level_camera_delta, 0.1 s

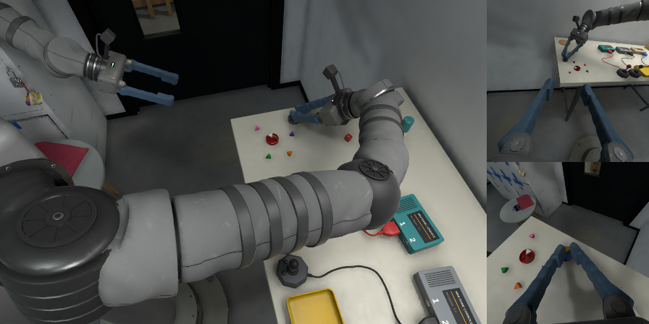R 116 699 614, -61 64 47, 61 0 79, 10. L -220 583 608, 91 41 -4, -4 0 -100, 60. Camera 727, -5 84 54, 100 5 0

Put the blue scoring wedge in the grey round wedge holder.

R500500500501500500515
